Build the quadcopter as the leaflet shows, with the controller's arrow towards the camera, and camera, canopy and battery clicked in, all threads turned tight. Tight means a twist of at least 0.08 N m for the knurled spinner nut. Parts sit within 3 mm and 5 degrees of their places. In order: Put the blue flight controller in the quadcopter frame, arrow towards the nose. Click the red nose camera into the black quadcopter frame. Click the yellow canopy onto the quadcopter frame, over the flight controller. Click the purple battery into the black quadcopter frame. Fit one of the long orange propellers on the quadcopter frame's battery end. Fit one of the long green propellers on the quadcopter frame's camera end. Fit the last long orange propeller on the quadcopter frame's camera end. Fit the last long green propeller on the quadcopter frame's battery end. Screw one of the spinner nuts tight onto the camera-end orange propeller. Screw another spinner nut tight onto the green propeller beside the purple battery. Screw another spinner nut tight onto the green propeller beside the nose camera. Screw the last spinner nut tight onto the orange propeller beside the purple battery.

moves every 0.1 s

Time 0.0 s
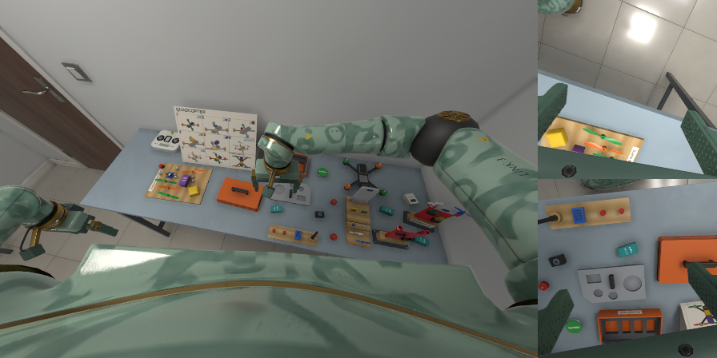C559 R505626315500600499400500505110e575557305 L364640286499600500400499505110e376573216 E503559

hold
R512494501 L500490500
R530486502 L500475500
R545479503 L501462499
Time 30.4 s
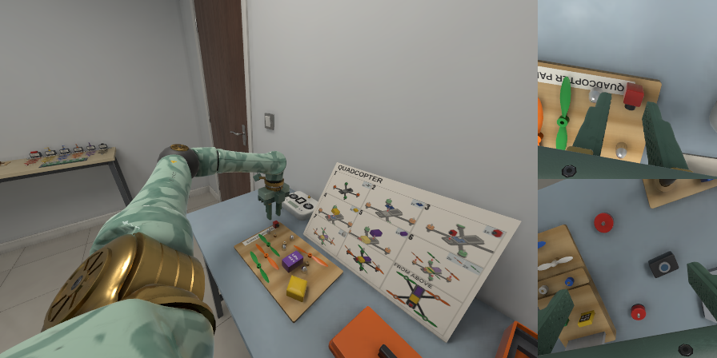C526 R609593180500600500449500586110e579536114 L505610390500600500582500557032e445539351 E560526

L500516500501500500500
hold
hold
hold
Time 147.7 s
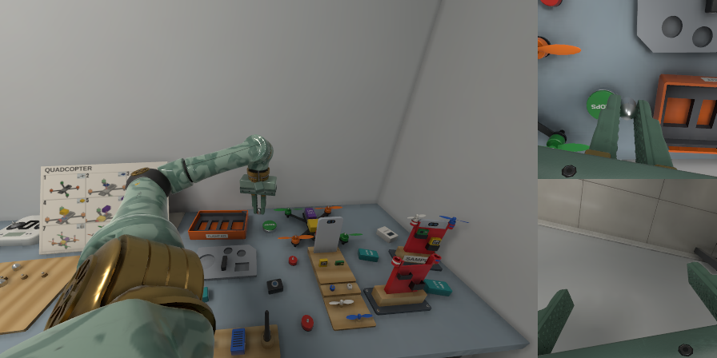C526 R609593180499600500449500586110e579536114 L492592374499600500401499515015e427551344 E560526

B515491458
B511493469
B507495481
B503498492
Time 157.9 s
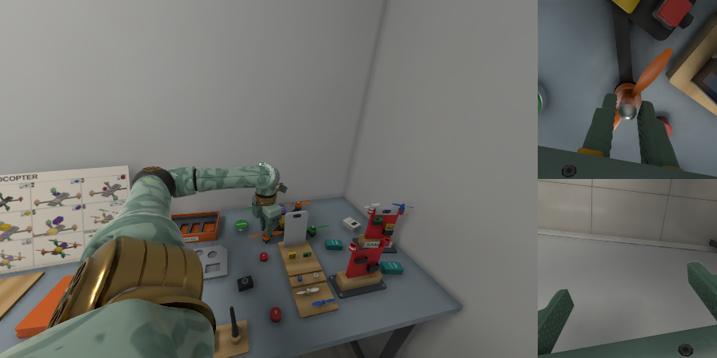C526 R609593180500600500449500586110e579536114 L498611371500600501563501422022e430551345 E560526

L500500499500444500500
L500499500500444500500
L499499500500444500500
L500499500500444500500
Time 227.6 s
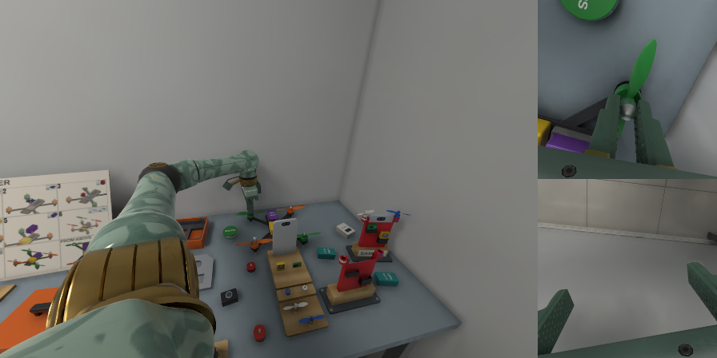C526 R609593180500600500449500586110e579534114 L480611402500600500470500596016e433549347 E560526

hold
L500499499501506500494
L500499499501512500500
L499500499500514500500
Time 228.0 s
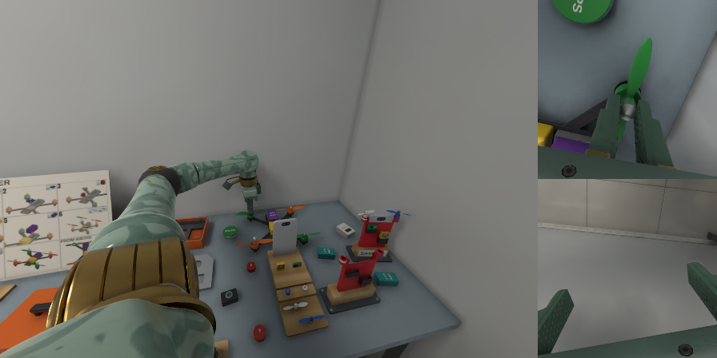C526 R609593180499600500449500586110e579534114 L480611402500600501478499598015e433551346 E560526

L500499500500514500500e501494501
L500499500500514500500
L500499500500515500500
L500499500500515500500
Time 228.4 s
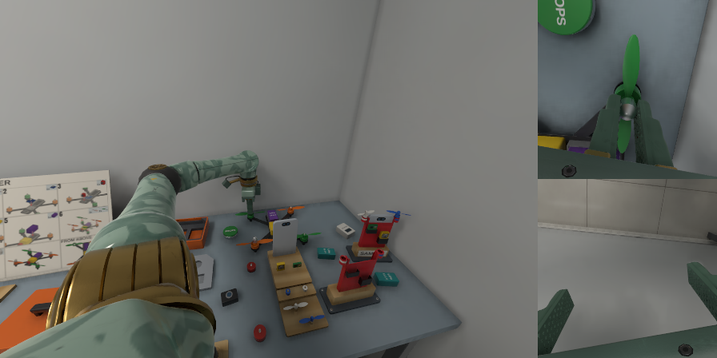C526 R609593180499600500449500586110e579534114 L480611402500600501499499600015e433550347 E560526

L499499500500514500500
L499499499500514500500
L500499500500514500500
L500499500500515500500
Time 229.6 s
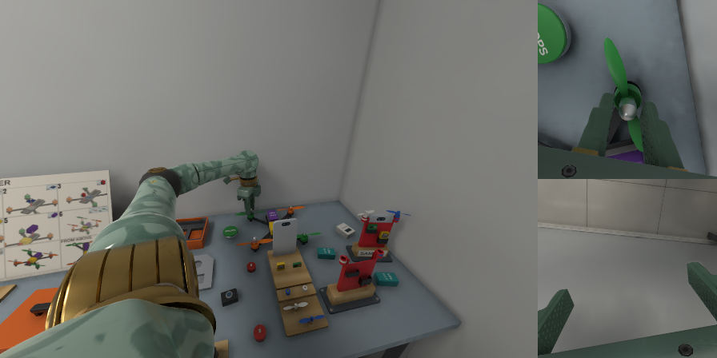C526 R609593180499600500449500586110e579534114 L480611402500600501532499595027e433552347 E560526

L500498500
L500485498
L501470492
L503462476500499500500
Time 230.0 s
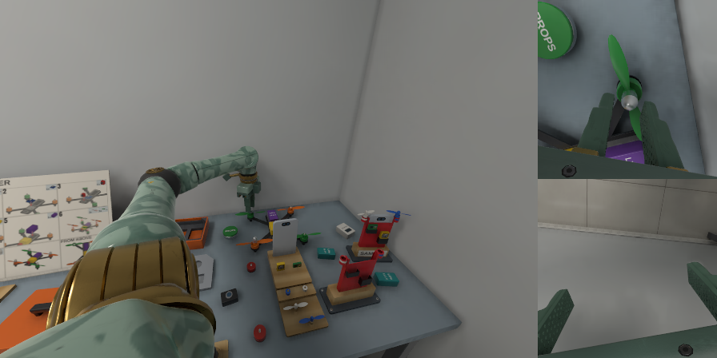C526 R609593180499600500449500586110e579534114 L480605401500600501532499595027e432553346 E560526

L503460460
L502459452500498501500
L502460450
L502467456
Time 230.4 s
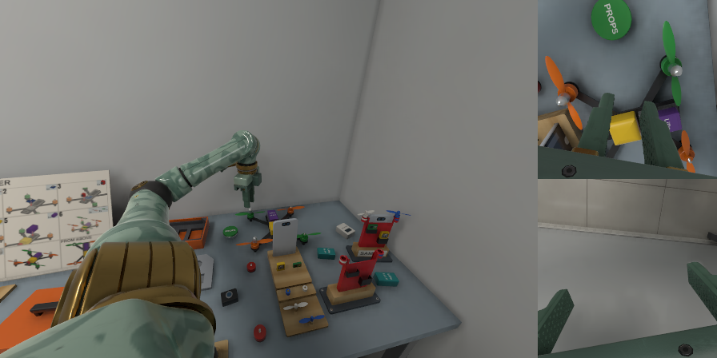C526 R609593180499600500449500586110e579534114 L482589383500600502530498595027e427559342 E560526

L502474465498499500500
L502485480e495488499
L501495492
hold
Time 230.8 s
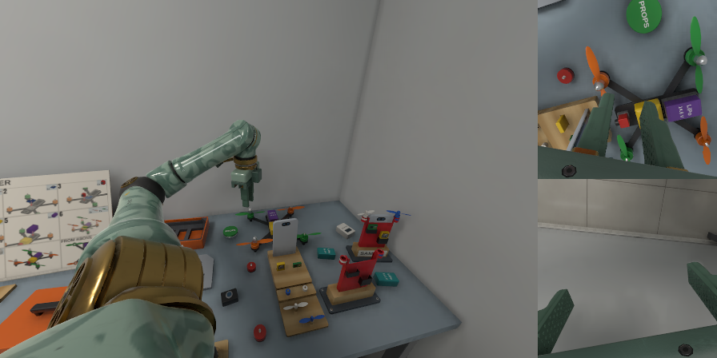C526 R609593180499600500449500586110e579534114 L483582373500600500530499596027e424555341 E560526

hold
hold
B498502505
B494505514
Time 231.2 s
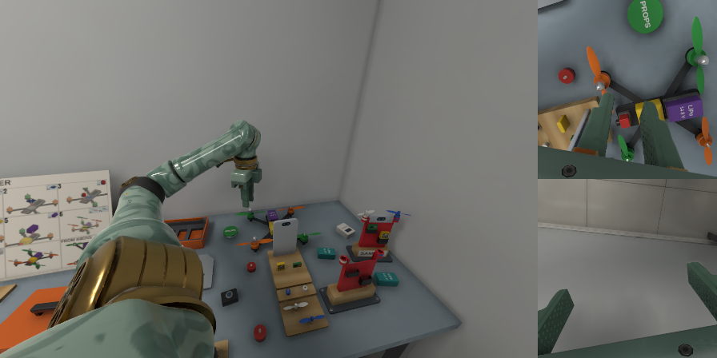C526 R609593180499600500449500586110e579534114 L483582373500600500530500595027e424555341 E560526

L499500500500500500500 B489509526
B485512536
B481515546
B477518554
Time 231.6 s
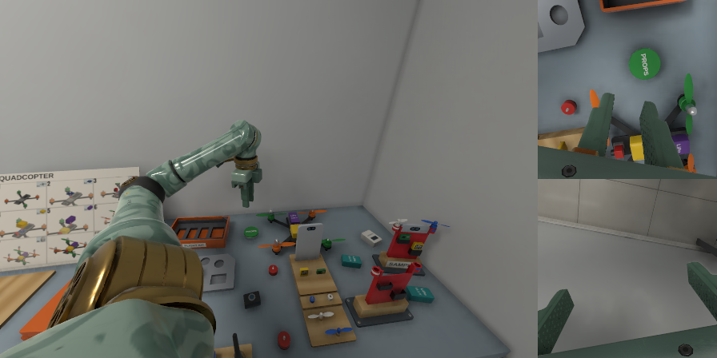C526 R609593180499600500449500586110e579534114 L483582373500600500530500596027e424555341 E560526

B473521562
B470523569
L498499500 B468525575
B466526579
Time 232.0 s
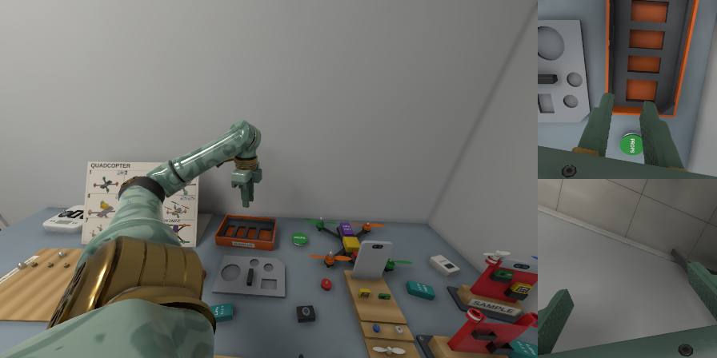C526 R609593180499600500449500586110e579534114 L483582373500600500530500595027e424555341 E560526

B465526581
B464526583
B464527584
B465526581
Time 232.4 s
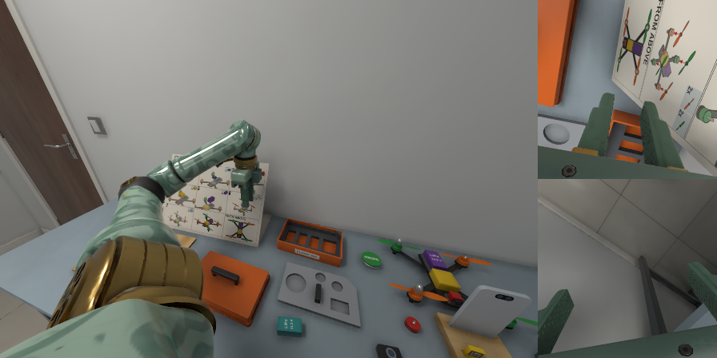C526 R609593180499600500449500586110e580534114 L483582373500600500530500595027e424555341 E560526

B466526578
B468524574
B471522567
B474520561
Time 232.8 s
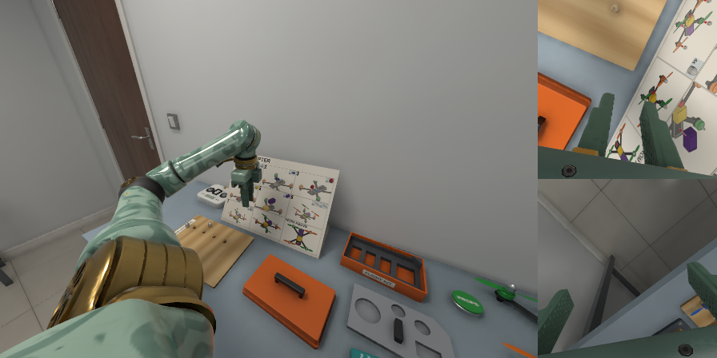C526 R609593180500600499449500586110e580534114 L483582373500600500530500595027e424555341 E560526

B477518554
B481515545
B485512534
B490509524
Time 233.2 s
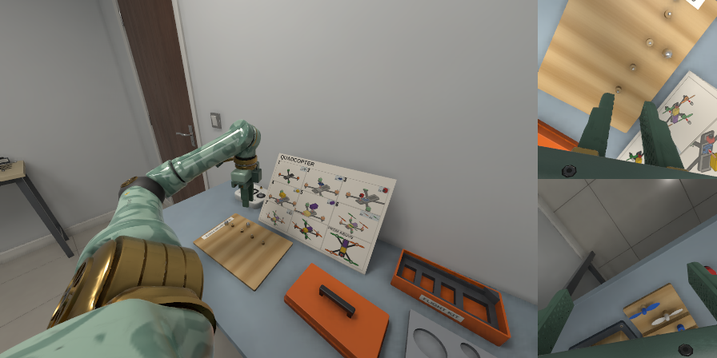C526 R609593180500600499449500586110e580534114 L483582373500600500530500595027e424555341 E560526

B495505514
hold
hold
hold
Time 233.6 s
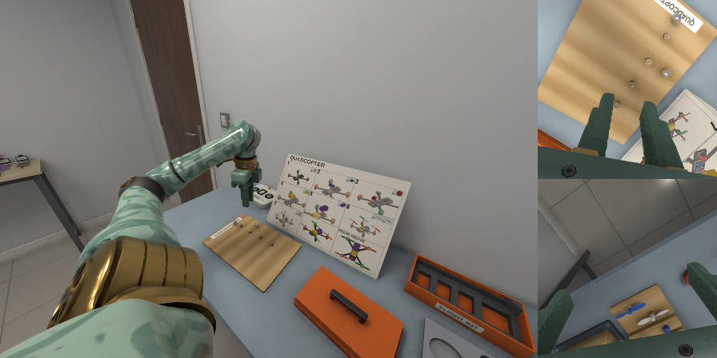C526 R609593180499600500449500586110e579534114 L483582373500600500530500595027e424555341 E560526

hold
hold
hold
hold
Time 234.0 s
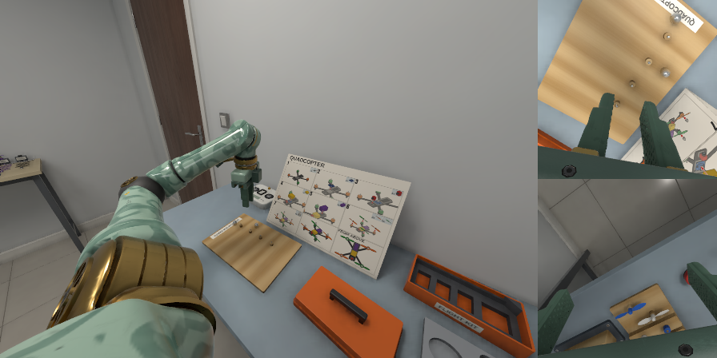C526 R609593180499600500449500586110e579534114 L483582373500600500530500595027e424555341 E560526

L502512510500495500500
L505526522500490500500
L508538533500485500500
L509543537501484500500e511489508
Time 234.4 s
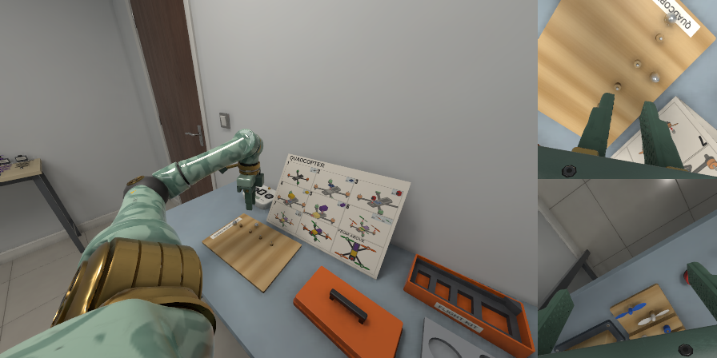C526 R609593180499600500449500586110e579534114 L485591381500600499518501598027e426555343 E560526

L506545531502486500500
L503543520502491500500
L501536509501496499500
L500528503
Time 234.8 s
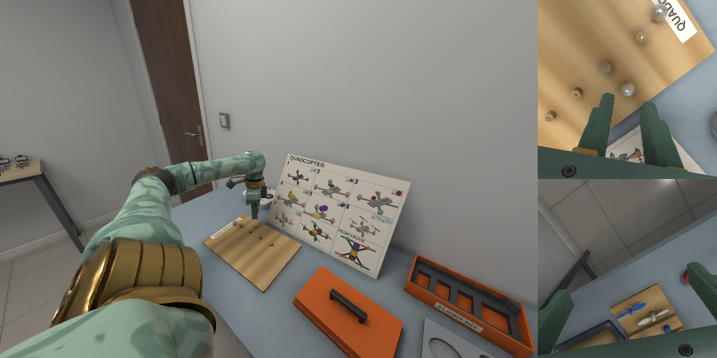C526 R609593180499600500449500586110e579535114 L487608390499600500504500600027e430551345 E560526

L500516501
L500505500
hold
hold
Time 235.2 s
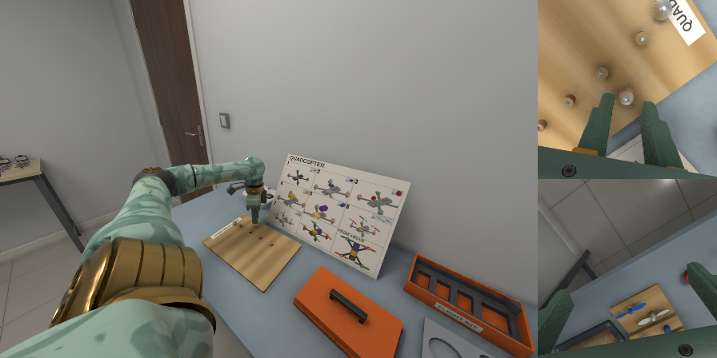C526 R609593180499600500449500586110e579534114 L487613390500600500504500600027e430551345 E560526

L501508500
L502516499501499500500
L501519499
L500517499
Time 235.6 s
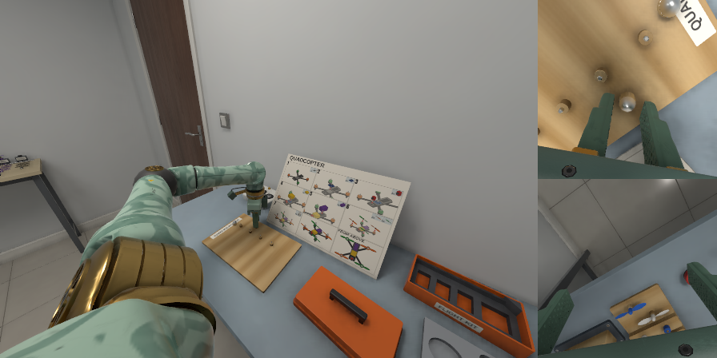C526 R609593180499600500449500586110e579534114 L487618390499600501503499600027e431550346 E560526

L500510500
hold
hold
L499499499500500500473
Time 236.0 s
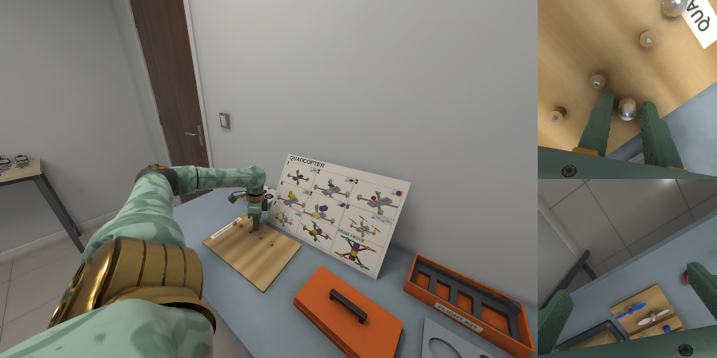C526 R609593180499600500449500586110e579534114 L487621390500600501503499600027e432550346 E560526

hold
hold
hold
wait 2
L500486500
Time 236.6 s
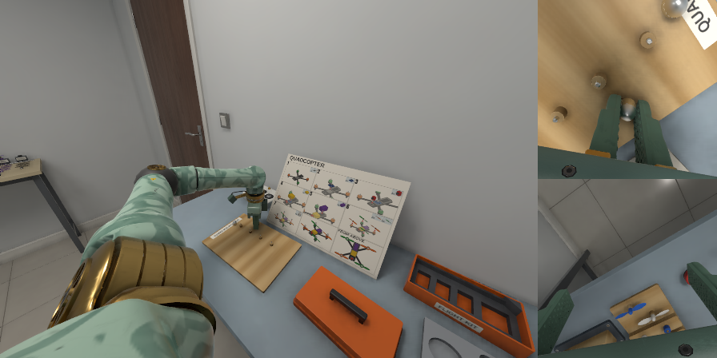C526 R609593180499600500449500586110e579534114 L487620390499600501503499600014e431550346 E560526

L500472500
L502462498
L503457495
L508455487499498500500
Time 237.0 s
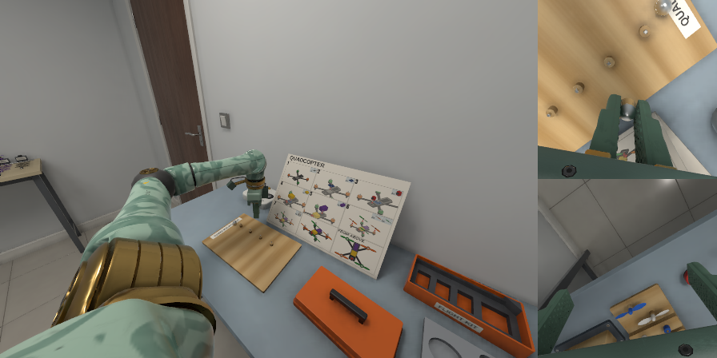C526 R609593180499600500449500586110e579534114 L488604389500600502502498600014e430552345 E560526

L512455480499497500500
L516456474499497501500
L517457472499496501500
L518458471499496500500
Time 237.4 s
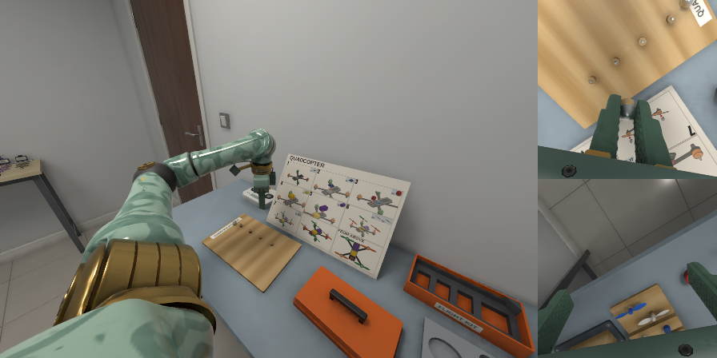C526 R609593180499600500449500586110e579534114 L495586378500600501497499600014e431548346 E560526

L518459471499496500500
L516463474499497500500
L513470479499497500500
L507483487
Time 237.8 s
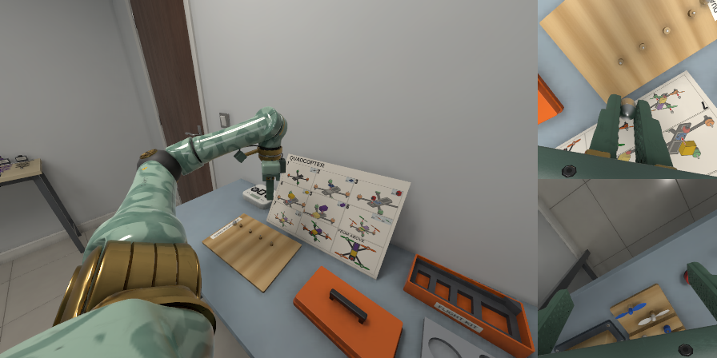C526 R609593180499600500449500586110e579534114 L501572369500600501492499600014e435541348 E560526

hold
L500500499
hold
hold
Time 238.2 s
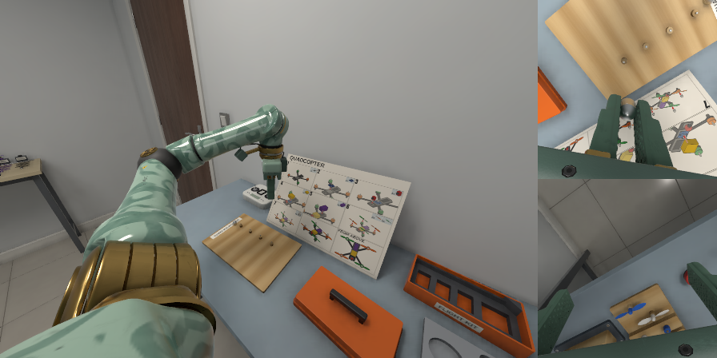C526 R609593180499600500449500586110e579534114 L501572368500600500492500600014e435540348 E560526

B502499496
B504498488
B507496479
L501499499 B510495470
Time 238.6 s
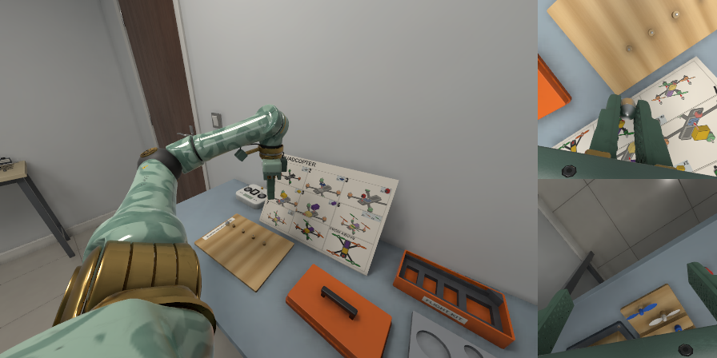C526 R609593180500600500449500586110e580534115 L502572368500600500492500600014e433540347 E560526

B514493461
B516491453
B519490446
B521489440
